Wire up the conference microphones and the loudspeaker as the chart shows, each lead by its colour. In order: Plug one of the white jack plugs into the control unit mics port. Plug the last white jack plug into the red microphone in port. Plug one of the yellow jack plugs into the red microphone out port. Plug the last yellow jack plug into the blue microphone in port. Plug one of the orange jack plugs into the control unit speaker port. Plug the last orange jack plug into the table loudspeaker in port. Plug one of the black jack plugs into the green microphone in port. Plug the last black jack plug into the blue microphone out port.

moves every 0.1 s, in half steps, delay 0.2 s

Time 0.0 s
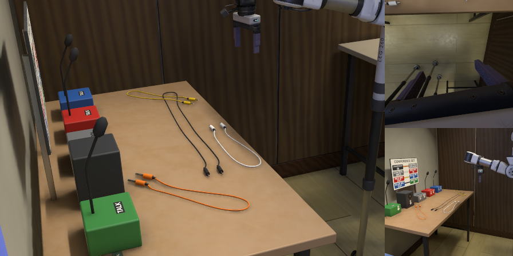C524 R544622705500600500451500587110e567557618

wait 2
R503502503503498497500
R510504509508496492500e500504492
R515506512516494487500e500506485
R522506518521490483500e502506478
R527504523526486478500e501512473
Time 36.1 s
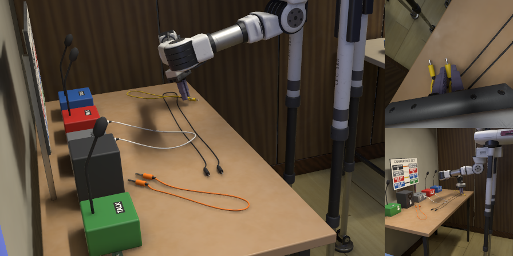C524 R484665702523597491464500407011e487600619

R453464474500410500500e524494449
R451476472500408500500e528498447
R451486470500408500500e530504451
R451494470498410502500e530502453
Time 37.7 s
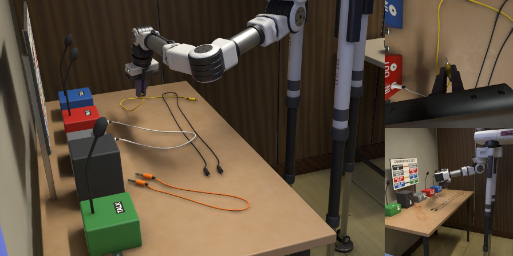C524 R443651675482597519572500569011e504600590

R446522455500410500500
R446532455498412502500
R446540459498426502500
R448540466498444500500e483516529
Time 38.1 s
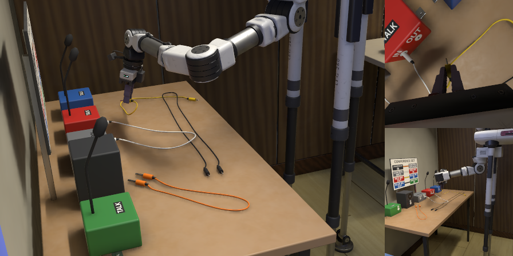C524 R431654666475597504512499599011e502601593

R457530474500468500500e485506521
R471516487
R484506495
hold
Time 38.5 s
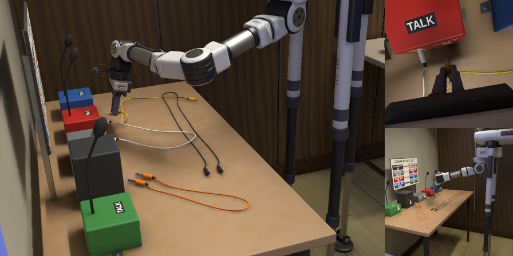C524 R420662658476597493470500595011e499605599

R500500500
hold
R500500500
R496500502
R490502504
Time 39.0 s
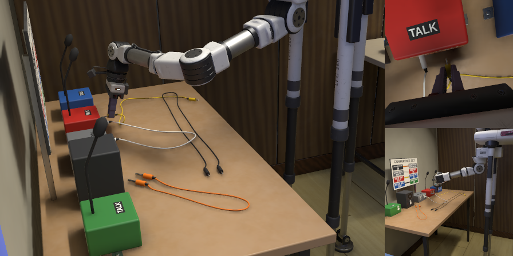C524 R418663657476597493469500595011e498605600

R488502503
R490502504500498500500
R490500504
R490502504
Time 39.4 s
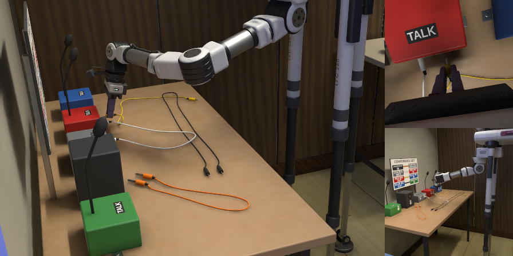C524 R417663658476597493470500595011e497605601

R488502501
R488500499
R490500498
R490500498
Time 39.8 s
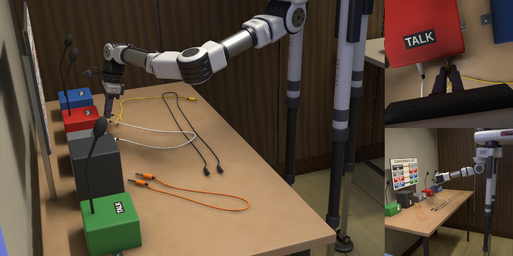C524 R414664658476597492469500595011e496605603

R488500495
R486502495
R484502495
R484502495
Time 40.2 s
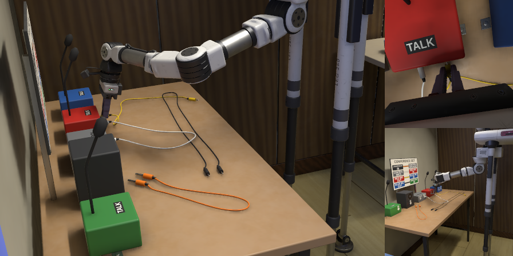C524 R413663658476597493469500595011e495605604

R482502493
R480502493
hold
hold
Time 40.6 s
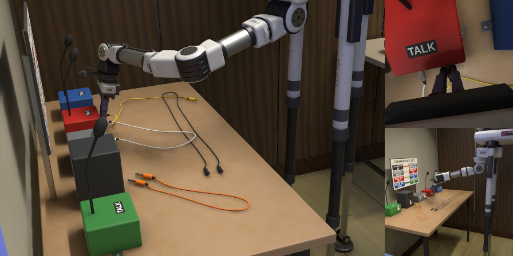C524 R411663657477597493469500595011e494604605

R490502496
R494502498
R498502498
R500502500
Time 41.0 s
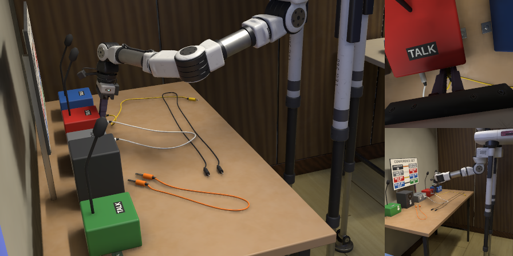C524 R411663657477597493469500595011e494604605

R502502500
hold
hold
R500500500
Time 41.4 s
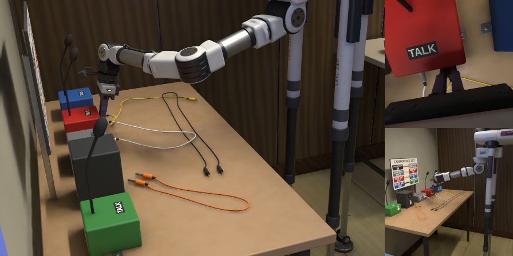C524 R411664657476597492469500595011e495605605

R500500500500500500519
hold
hold
hold
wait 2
